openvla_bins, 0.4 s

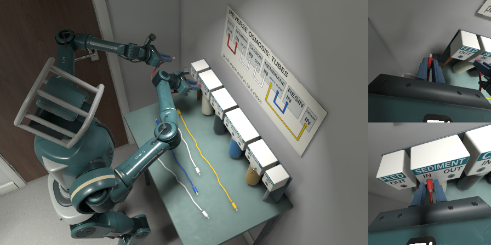R 56 -172 1507, 73 4 68, 43 74 -51, 23. L -76 -309 1561, 74 2 68, 45 73 -51, 12. Base. Camera 1339, 0 -58 -82

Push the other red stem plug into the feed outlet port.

126 128 125 128 128 128 63 128 128 128 128 128 128 0 128 128 128
